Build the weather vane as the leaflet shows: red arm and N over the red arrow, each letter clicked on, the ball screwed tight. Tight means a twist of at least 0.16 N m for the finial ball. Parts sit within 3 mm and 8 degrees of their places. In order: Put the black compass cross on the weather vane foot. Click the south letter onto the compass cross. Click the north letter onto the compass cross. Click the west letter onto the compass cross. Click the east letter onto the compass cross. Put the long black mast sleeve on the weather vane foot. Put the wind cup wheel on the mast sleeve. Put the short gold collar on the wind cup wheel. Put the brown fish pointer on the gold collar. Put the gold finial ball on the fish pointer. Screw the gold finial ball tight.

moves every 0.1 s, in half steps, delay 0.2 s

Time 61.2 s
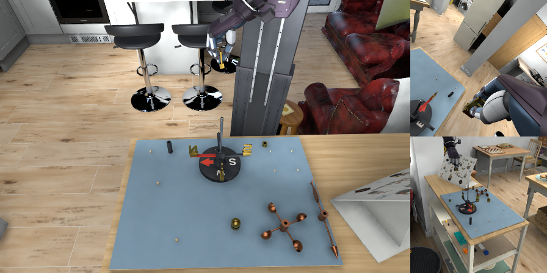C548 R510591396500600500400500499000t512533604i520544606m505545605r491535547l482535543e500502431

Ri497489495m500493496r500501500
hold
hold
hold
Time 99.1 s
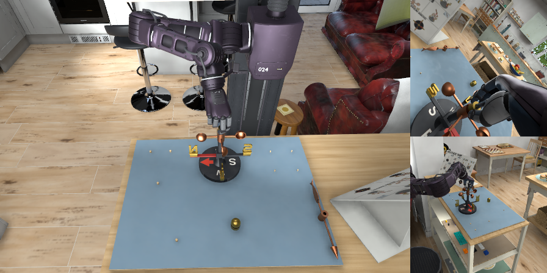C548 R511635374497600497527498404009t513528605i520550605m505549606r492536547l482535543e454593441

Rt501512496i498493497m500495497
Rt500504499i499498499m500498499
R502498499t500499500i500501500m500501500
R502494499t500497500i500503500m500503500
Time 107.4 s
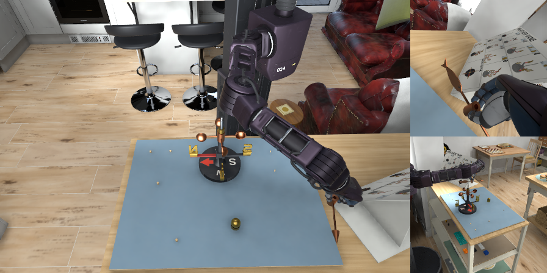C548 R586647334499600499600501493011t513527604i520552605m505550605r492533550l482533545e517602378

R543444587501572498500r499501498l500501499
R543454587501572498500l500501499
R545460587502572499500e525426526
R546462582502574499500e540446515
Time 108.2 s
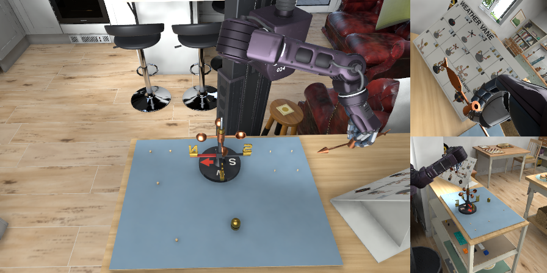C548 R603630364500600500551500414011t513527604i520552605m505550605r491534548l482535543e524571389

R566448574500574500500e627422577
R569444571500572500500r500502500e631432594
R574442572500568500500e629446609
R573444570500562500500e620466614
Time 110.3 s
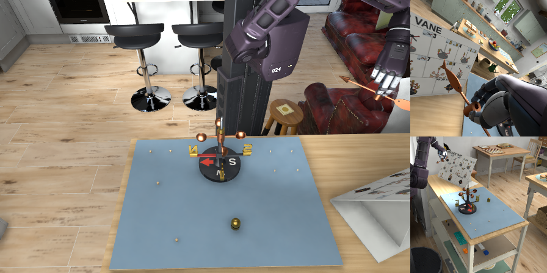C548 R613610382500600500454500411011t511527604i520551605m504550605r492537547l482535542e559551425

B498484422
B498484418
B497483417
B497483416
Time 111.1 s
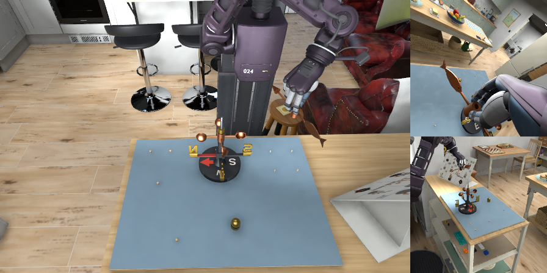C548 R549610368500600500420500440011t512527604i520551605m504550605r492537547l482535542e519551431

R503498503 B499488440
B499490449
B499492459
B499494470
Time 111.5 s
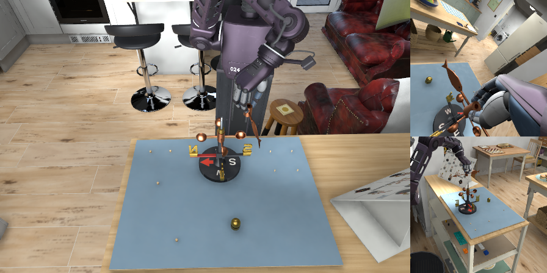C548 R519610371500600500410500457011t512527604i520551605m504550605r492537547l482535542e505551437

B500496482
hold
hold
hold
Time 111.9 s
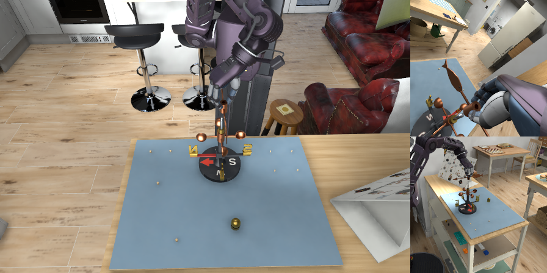C548 R511610373500600500407500463011t512527604i520551605m504550605r492537547l482535542e500551440

hold
hold
R501502502
R502518506499500502500e495502497
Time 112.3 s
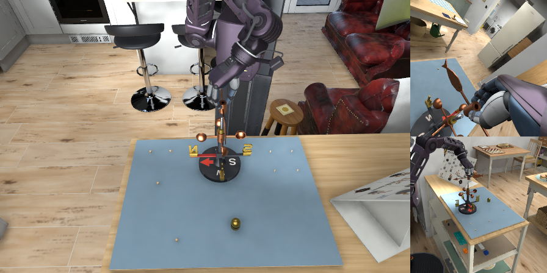C548 R511610373500600500407500463011t512527604i520551605m504550605r492537547l482535542e500551440

R501532510497500505500e489504493
R502530508e486506489
R501520504t501516495e488506489
R501516502e488508489
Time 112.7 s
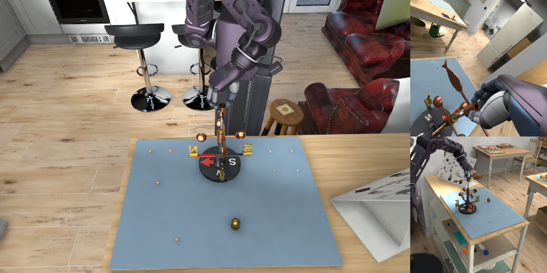C548 R511614374498600499407497463011t512527604i520551605m504550605r492537547l482535542e499551439

R502514501e489506491
Re494504493
hold
hold
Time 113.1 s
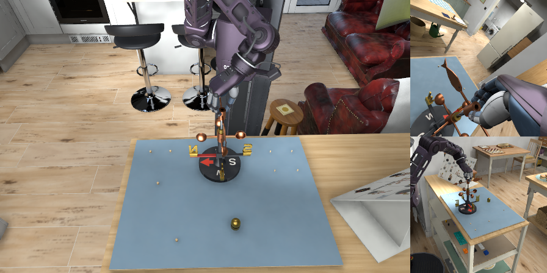C548 R511617374498600499407497463011t512527604i520551605m504550605r492537547l482535542e497553437

R501514502e491506492
R501528502e485514484
R500538500e483518478
R500540500e485518477
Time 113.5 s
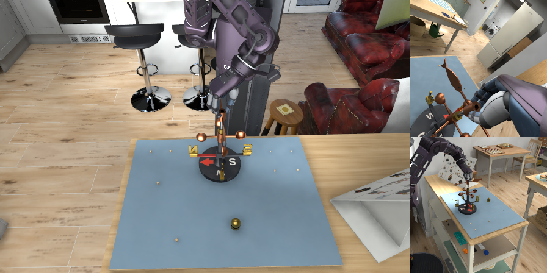C548 R511621374498600499407497463011t512527604i520551605m504550605r492537547l482535542e495554435

R502532501e488516481
R503520503e492510488
R501508502
hold
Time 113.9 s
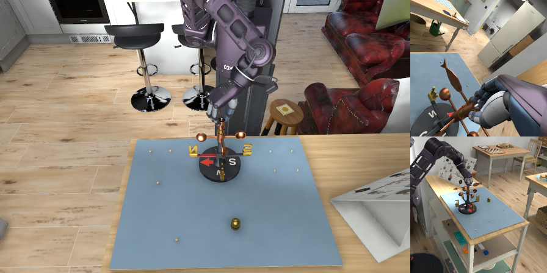C548 R511627374498600499407497463011t512527604i520551605m504550605r492537547l482535542e493557431

R501500502
hold
hold
hold
Rt502513496i498492497m500494497
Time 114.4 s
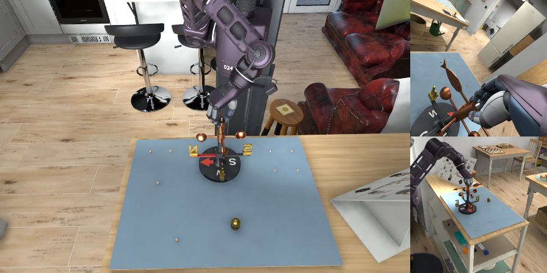C548 R511627374498600499407497463011t512527604i520551605m504550605r492537547l482535542e493557431

R502500501498498501500t501504499i499497499m500498499
R502498501t500499500i500501500m500501500
R501494502500500500500t500497500i500503500m500503500
R501478502t500495500i500505500m500505500e508490512
R499460502t500487500i500513500m500515500r500498502l500499503e511482522
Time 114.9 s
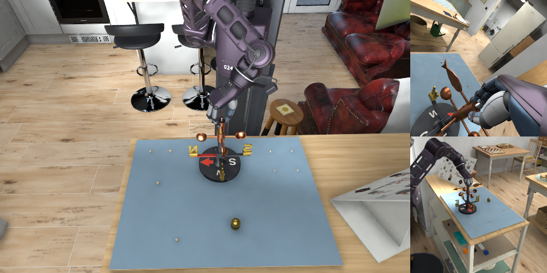C548 R511627374498600499407497462016t512524604i520554605m504552605r492537547l482535542e493557431

R486452502500492500500t501489500i500511500m500512500r500499503
R467456502500482500500t501493500i500507500m501508500r500499504l501498505
R431472500500468500500r500499503l500499502e410490527
R400488501500454500500r500498504l501498503e377498537
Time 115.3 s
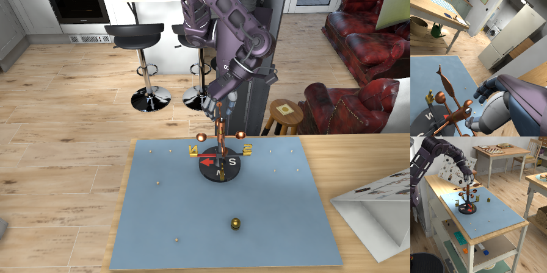C548 R508619375498600499410497457038t512514604i520565605m505564605r492535550l482534546e490553436

R381504500501444498500e359510546
R377512501502440499500r500499503l501499502
R381520500500436500500
R383524500500436500500e347580554
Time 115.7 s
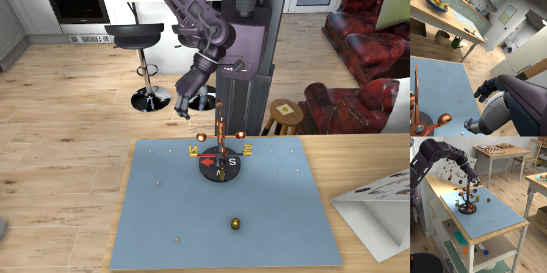C548 R485618374499600499431499428039t513513604i520565605m505564605r492533554l482532548e463555445

R382528498500438500500r500501501l500501501e355606552
R380532496500438500500
R384534497500442500500
R387536499501444502500
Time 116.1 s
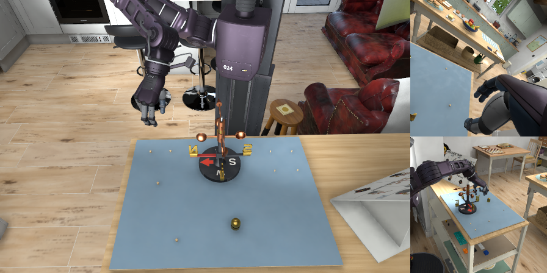C548 R461624374500600499469499405039t513513604i520565605m505564605r492534555l482533550e435574456

R384538497501448502500
R384540495501450502500
R386540497501456502500
R386542497501460502500e488550487
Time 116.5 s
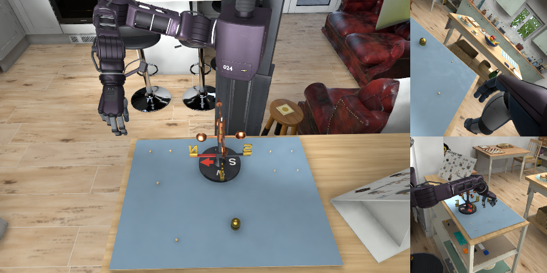C548 R434633373501600500510500401039t513513604i520565605m505564605r492534555l482533550e425590463

R391540497501466502500e498542471
R394538496499470502500e504542457
R416530498499478502500e508536456
R441520499499486502500e511522459
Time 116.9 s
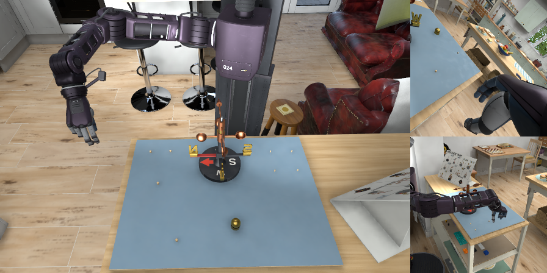C548 R411641373501600500533500405039t513513604i520565605m505564605r492534555l482533550e424599457

R471510500
R492502500
R502496501501500502500
hold
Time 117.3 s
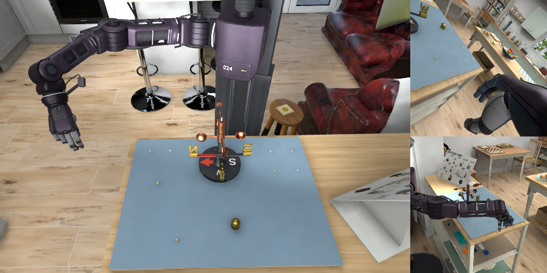C548 R405644373500600500537500407039t513513604i520565605m505564605r492534555l482533550e425602452

R502498501
B500499502
B499497508
B498493516
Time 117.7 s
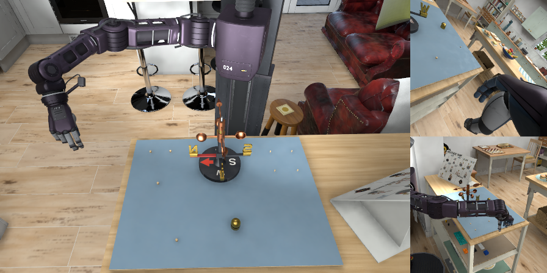C548 R405643372500600500537500407039t513513604i520565605m505564605r492534555l482533550e425602451

B497488525
B496484534
B495481542
B494477549
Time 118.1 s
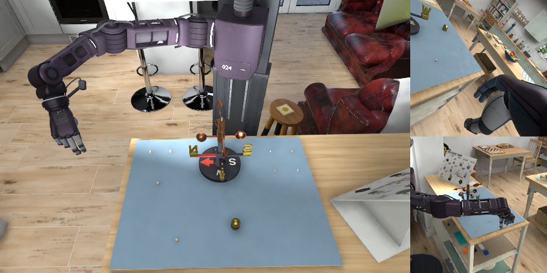C548 R410643365500600500544500410039t513513604i520565605m505564605r492534555l482533550e424602446

B494474556
B493470565
B493468570
B493465575
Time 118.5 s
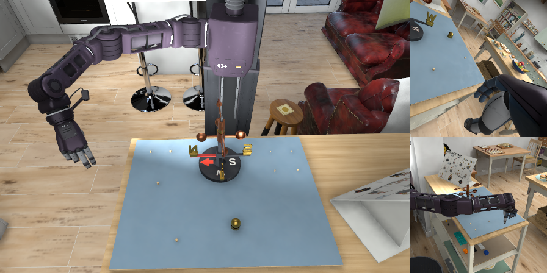C548 R421643353500600500557500418039t513513604i520565605m505564605r492534555l482533550e423602434

B492463579
B492462581
B492461585
B492461585
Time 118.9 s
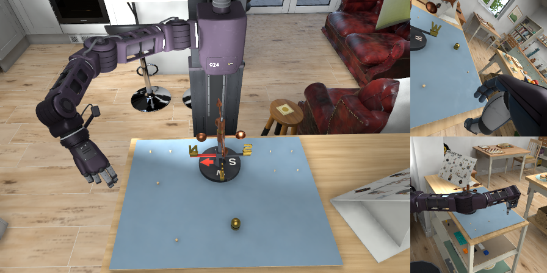C548 R443643335500600500576500435039t513513604i520565605m505564605r492534555l482533550e424602417

B492461586
B492460586
B492460585
B492462583
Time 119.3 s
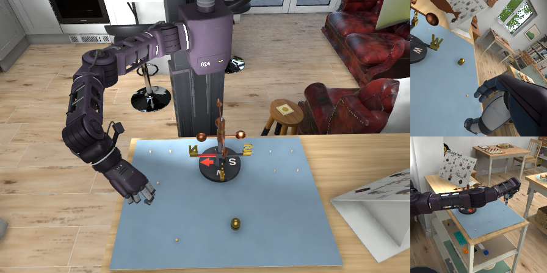C548 R466643325500600500588500453039t513513604i520565605m505564605r492534555l482533550e430602398

B492464579
B492465576
B493468570
B494469566
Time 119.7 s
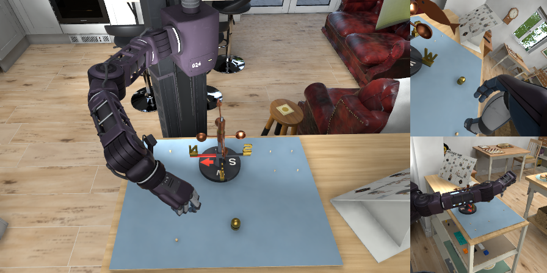C548 R491643320500600500597500474039t513513604i520565605m505564605r492534555l482533550e439602383

B494472559
B494476552
B495481544
B496484536
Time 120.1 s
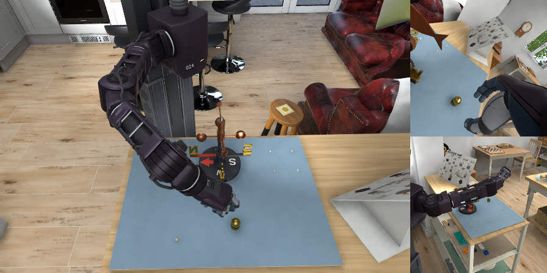C548 R510644319500600500600500492039t513513604i520565605m505564605r492534555l482533550e448602373

B497487527
B497491519
B498496510
hold
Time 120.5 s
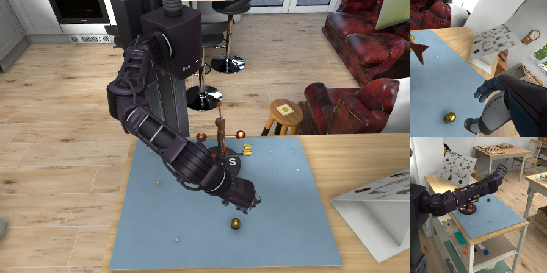C548 R520644321500600500600500501039t513513604i520565605m505564605r492534555l482533550e453602369

hold
hold
hold
hold
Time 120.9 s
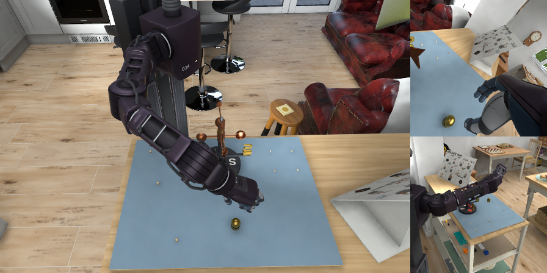C548 R520643321500600500600500501039t513513604i520565605m505564605r492534555l482533550e454602369

hold
hold
R499516502
R498538499
R498562499
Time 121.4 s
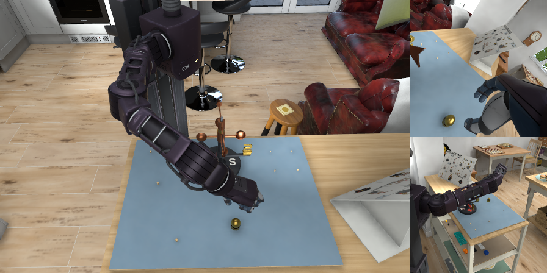C548 R520644321500600500600500501039t513513604i520565605m505564605r492534555l482533550e454603368

R498572501
R499562504500498500500
R502546506
R502522506
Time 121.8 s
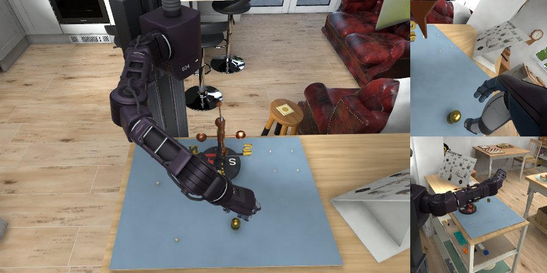C548 R520656321499600500600501501039t513513604i520565605m505564605r492534555l482533550e453609368

R501506504
hold
hold
R499518502
R499540502
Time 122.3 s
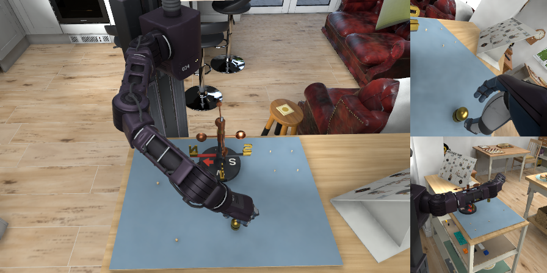C548 R520661321500600500600500502039t513513604i520565605m505564605r492534555l482533550e453611368

R499554502e504524501
R499558502e506524500
R499550502
R499536502
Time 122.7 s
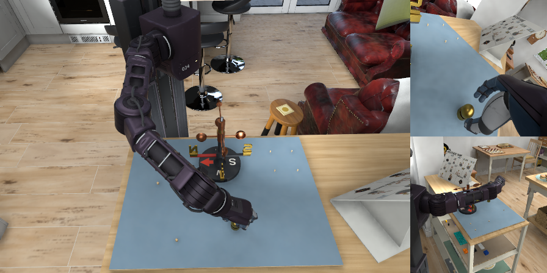C548 R520671321500600500600500502039t513513604i520565605m505564605r492534555l482533550e454615367

R501518502
hold
hold
hold
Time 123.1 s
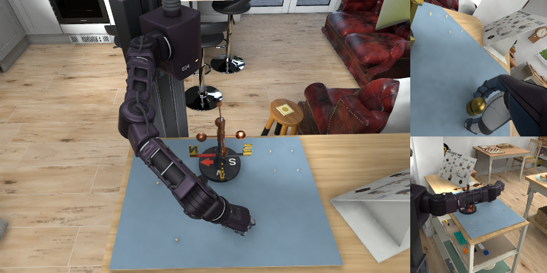C548 R520676321500600500600500502038t513513604i520564605m505564605r492534555l482533550e455618368

Rt500505500i500495500m500495500
hold
Rt500505500i500495500
Rt500504500i500495500m500495500
Rt500504500i500495500m500495500
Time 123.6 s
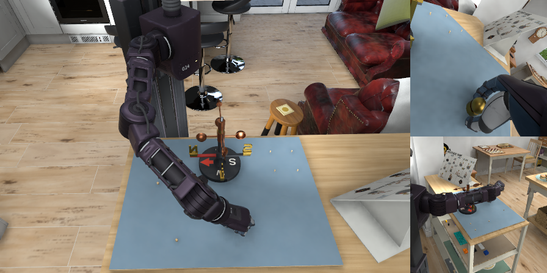C548 R520676321500600500600500502029t513518604i520560605m505559605r492534555l482533550e455618368

Rt500504500i500495500
Rt500505500i500499500m500495500
Rt500502500m500497500
Rt500506499i499496499m500498499
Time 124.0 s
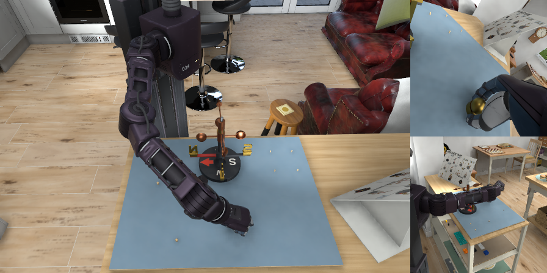C548 R520676321500600500600500502022t513521605i520557606m505555606r492534555l482533550e455618368

Rt501511497i499493498m500495498r500500497l500500498
Rt500509498i499494499m500496498
Rt500510497m500496498l501500498
R499492504i499494498m499495498r500500498l501500498
R499480504t501510497i499494498r500500498
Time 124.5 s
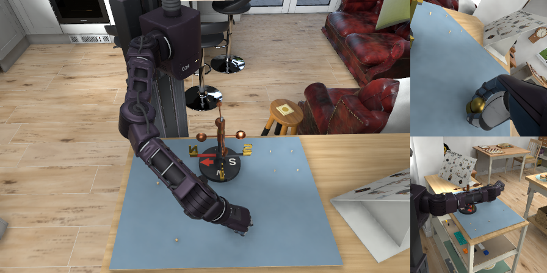C548 R520676321500600500600500502020t513523604i520556605m506555605r492534553l482533548e455618368

R499476502r500500498l500500498
Rm500496499r500500498l500500498
Rt502511497r500500498
Rt502513496i499493498m500496498r500500498l500500498
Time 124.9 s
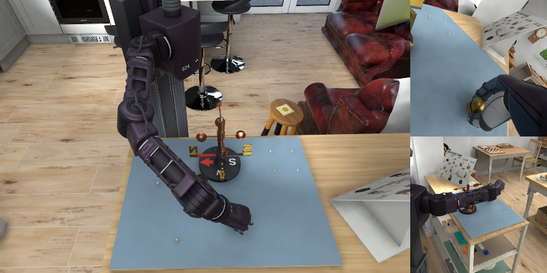C548 R520673321499600500600501502019t512523604i520556605m505554605r492534551l483533546e455617367

Rt502514496i499492498m500495498r500501498l500501498
R501496504t502514496i499491498m500494498
R499488504m500494498e498490501
R499476504r499501499l500501500e498476501
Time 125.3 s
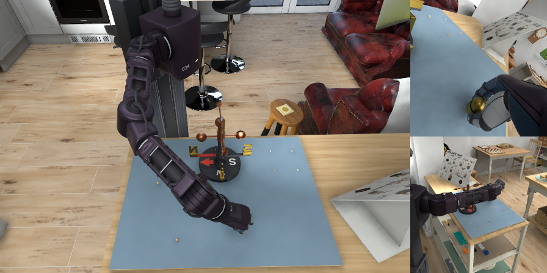C548 R520673321499600500600501502019t512523604i520556605m505554605r492534548l482533544e455617367

R499460502e498462501
R501448504e498458501
R501450504e498460501
R499454502e498460501
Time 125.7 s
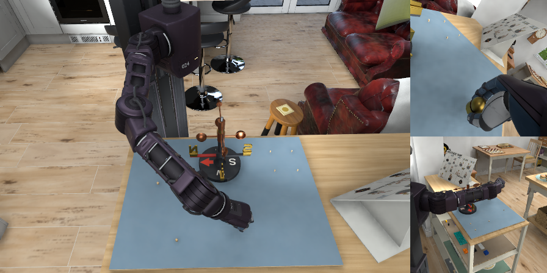C548 R520666321500600500600500502019t513523604i520556605m505553605r491535547l482535543e454610367

R499458502e498460501
R499456502e498458501
R499458504e500458500
R499456504e500458500
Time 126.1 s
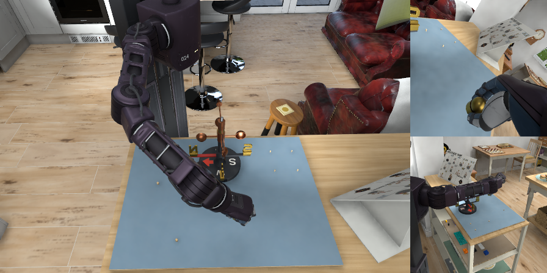C548 R520657321500600500600500501019t513523604i520556605m505553605r491535547l482535543e454601367

R501454504e500458500
R501456502e500460500
R501458504e500460500
R499462504e498460501
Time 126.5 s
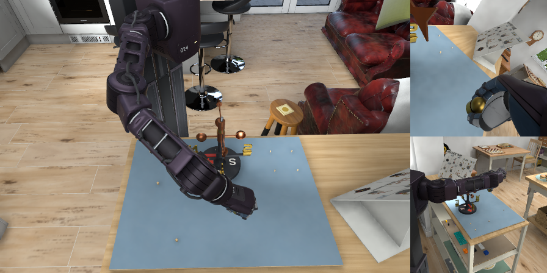C548 R520650321500600500600500501019t513523604i520556605m505553605r491535547l482535543e454593367

R499472504e500468500
R499486502e502484501
hold
hold
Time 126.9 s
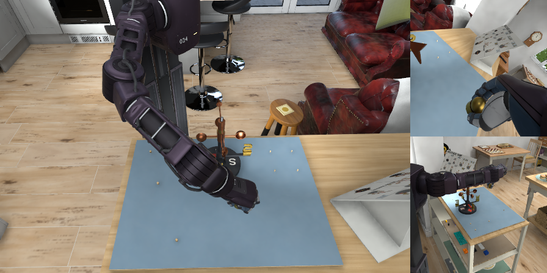C548 R520643321500600500600500502019t513523604i520556605m505553605r491535547l482535543e455586367

hold
hold
R498478515499492498500
R496456528499482498500
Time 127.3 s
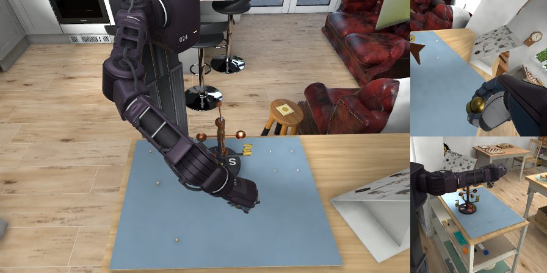C548 R520643321500600500600500502019t512523604i520556605m505553605r491535547l482535543e455586367

R493428546498468501500
R491412559500456500500
R490408570500444500500
R490412578500436500500
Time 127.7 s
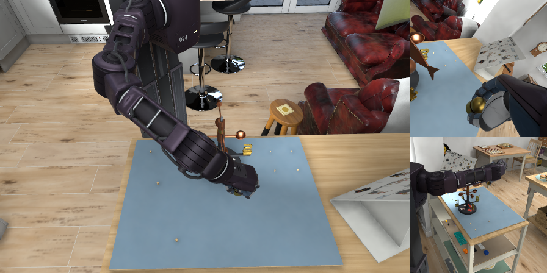C548 R519631328500600499598500522019t513523604i520556605m505553605r491535547l482535543e450581367

R487428588501434502500i498490497m500495498r500501499l500501499e492468502
R485446594501434502500e490470503
R481462604502432501500e489462505
R480476608502432501500e490452509
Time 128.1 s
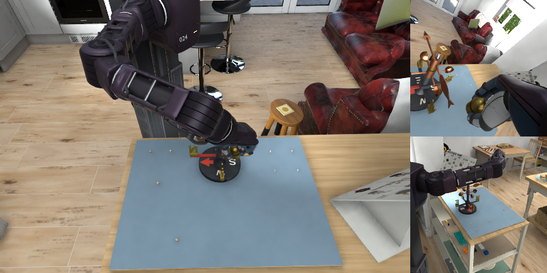C548 R516616347500600498575501567019t513523604i520555605m505553605r491536547l482536542e447575368

R481488610502436501500e491452511
R482494606502444501500e490466509
R484496586502460501500e492478507
R489498562502474499500e492492502
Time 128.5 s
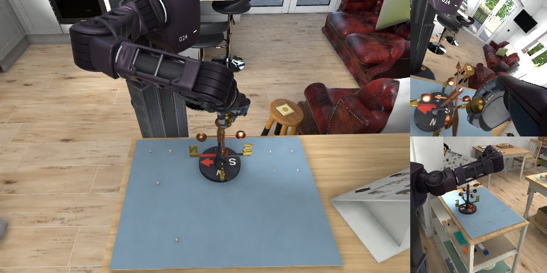C548 R513614366500600499544501590019t512523604i520555605m505553605r491536547l482536542e444566370

R493500533500486500500
R498500513
R499498504
hold
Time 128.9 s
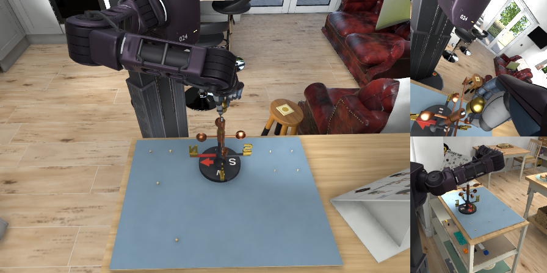C548 R511614374500600499533501594019t512523604i520555605m505553605r491536547l482536542e443565370

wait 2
R503516503503500503500
R505532503506500505500
R505532503
R502520501
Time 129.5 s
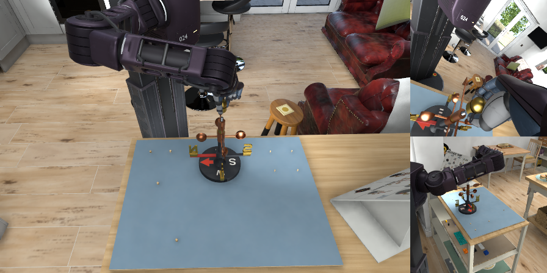C548 R511616374499600501533500594019t512523604i520555605m505553605r491536547l482536542e445566370

R499512504
R499510504
R499510504
R501510502
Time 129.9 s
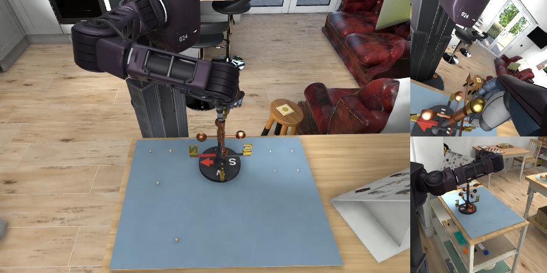C548 R511621374498600502533499594019t512523604i520555605m505553605r491536547l482536542e445568369

hold
hold
R499498504
hold
